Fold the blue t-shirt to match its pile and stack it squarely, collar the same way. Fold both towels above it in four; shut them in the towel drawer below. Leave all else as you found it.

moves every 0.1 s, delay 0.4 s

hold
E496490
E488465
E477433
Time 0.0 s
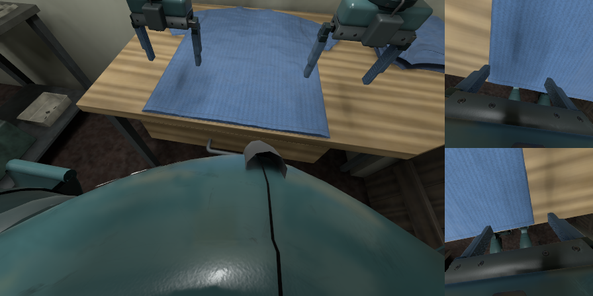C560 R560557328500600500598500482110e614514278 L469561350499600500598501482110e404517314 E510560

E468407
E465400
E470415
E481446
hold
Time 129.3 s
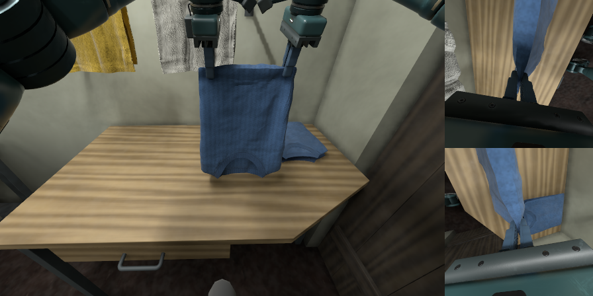C535 R542522370498596528491472596006e577499295 L492521366501596528495528404008e448498298 E500535

B513461496
B512462495
B512463495
B511465496
B511467496
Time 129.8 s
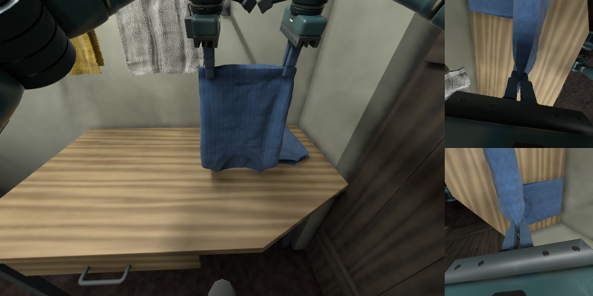C535 R542522370498596528491472596006e577499295 L492521366501596528495528404008e448498298 E500535

B510469496
B510471497
B509473497
B508476497
B507478497
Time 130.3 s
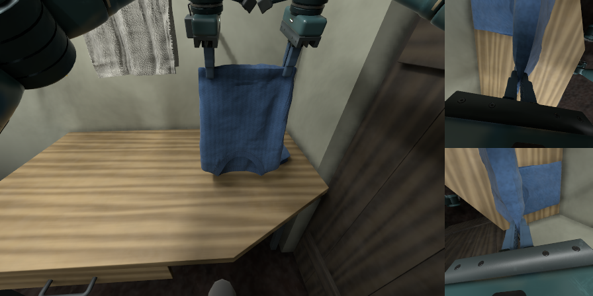C535 R542522370498596528491472596006e577499295 L492521366501596528495528404008e448498298 E500535

B506481498
B505484498
B504488499
B503491499
B501495499
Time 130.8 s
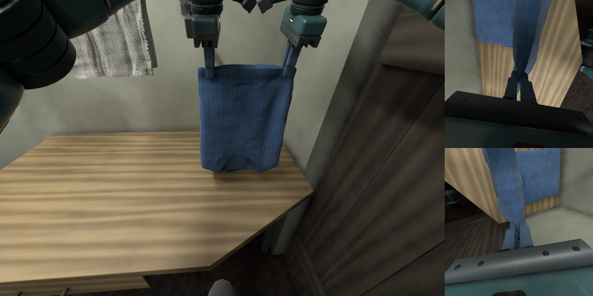C535 R542522370498596528491472596006e577499295 L492521366501596528495528404008e448498298 E500535

hold
hold
hold
hold
hold
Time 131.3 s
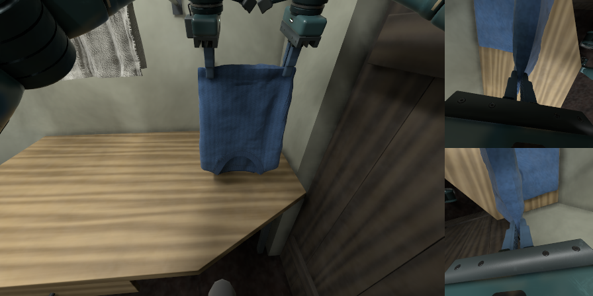C535 R542522370498596528491472596006e577499295 L492521366501596528495528404008e448498298 E500535

hold
hold
hold
E492492
E481482
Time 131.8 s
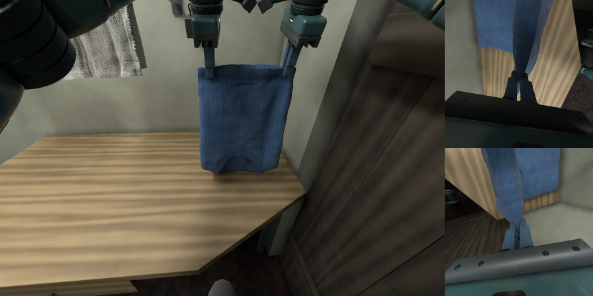C535 R542522370498596528491472596006e577499295 L492521366501596528495528404008e448498298 E500535

E477477
hold
hold
hold
hold
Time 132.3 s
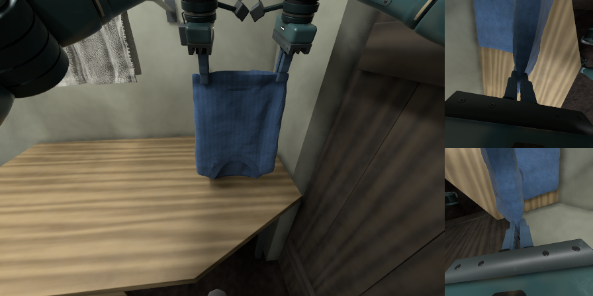C532 R536523372497596528487472595006e574500298 L487522365500596528499528404008e445499295 E498533

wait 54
R502509499497500500500 L502510499497500500500
R505519497494501499500 L505519498495501500500
R506525497493501499500 L507525499493501500500
R506524497493501499500 L506524498493501499500
R506523497493501499500 L506523497494501499500
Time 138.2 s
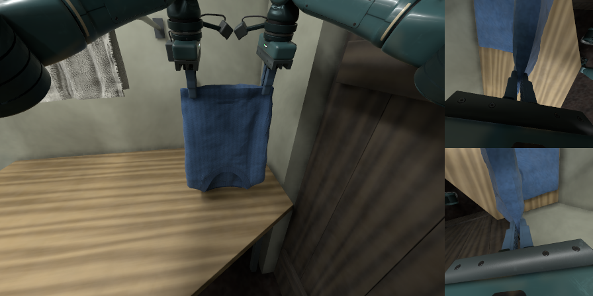C530 R530524373495596528483472594006e571501301 L481523364498596528503528404008e442500292 E495530

R505521498494501499500 L505522499495501500500
R502516505499500499500 L502517506498501500500
R499510513503500500500 L499511513503500500500
R497507517505500501500 L496507517505500500500
R496506518506500501500e496502502 L496507518506500500500
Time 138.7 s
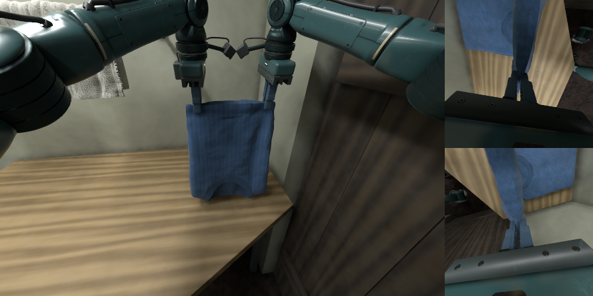C530 R533535371497599517484483597006e573506304 L484534363500598517502517402007e443506296 E495530

R497506518506500501500e495501502 L497507518506500500500
R497506518506500501500 L497506518506500500500
R497507518506500501500 L497506518506500500500
R497506517506500501500 L498506517506500501500
R498503511 L498504510
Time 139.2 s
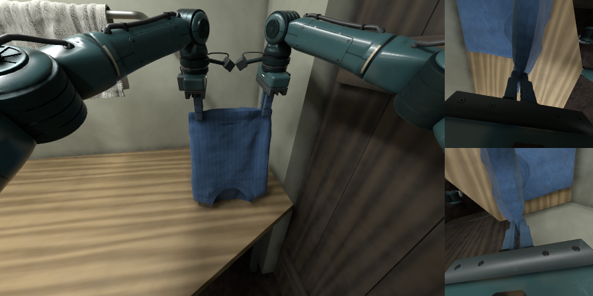C530 R532542378497598521485479596006e572509305 L483541370500598521502521402007e445510298 E495530

hold
hold
hold
hold
hold
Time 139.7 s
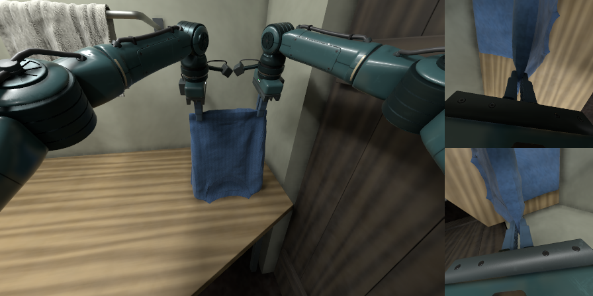C530 R531545386496595530485470594006e570512307 L482544378499595530502530405007e446513299 E495530

R501500499
hold
R500500499
hold
hold
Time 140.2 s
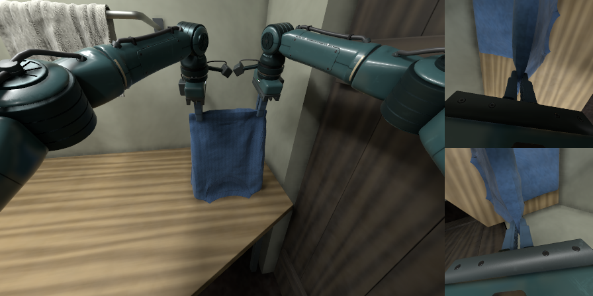C530 R531545386496595530485469594006e570512307 L482544378499595530502530405007e446513299 E495530

hold
R499507507503500501500 L499507506503500500500
R498514513506500502500 L498515513506500500500e490503501
R498519517507500502500 L497519517507500500500
R497518517507500501500 L498517516507500500500
